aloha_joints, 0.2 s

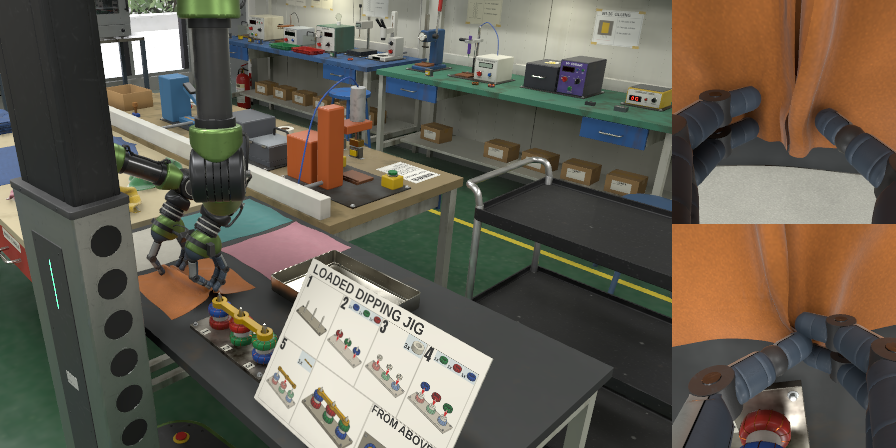R joints -49 -14 83 33 -92 52, 172 -22 46, 0 0 -100, 99 -15 0, 0, tips 0 9 140, 12 16 146, -12 19 145. L joints -16 -18 80 4 -101 6, 206 177 17, 0 0 -100, -99 15 0, 37, tips 0 30 145, 12 -24 147, -12 -24 146. Torso joints 842. Base. Camera -626 -1132 814, 69 60 -41, 66 -75 2
[-0.272, -0.318, 1.396, 0.078, -1.769, 0.109, 0.29, 0.000, 0.030, 0.145, 0.012, -0.024, 0.147, -0.012, -0.024, 0.146, -0.863, -0.251, 1.444, 0.577, -1.601, 0.911, 0.00, 0.000, 0.009, 0.140, 0.012, 0.016, 0.146, -0.012, 0.019, 0.145, 0.842, 0.000, 0.000, 0.000]

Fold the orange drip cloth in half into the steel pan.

[-0.273, -0.320, 1.395, 0.078, -1.765, 0.109, 0.25, 0.000, 0.029, 0.145, 0.012, -0.018, 0.147, -0.012, -0.019, 0.146, -0.864, -0.252, 1.445, 0.577, -1.602, 0.912, 0.00, 0.000, 0.019, 0.133, 0.012, 0.002, 0.140, -0.012, 0.008, 0.141, 0.842, 0.000, 0.000, 0.000]
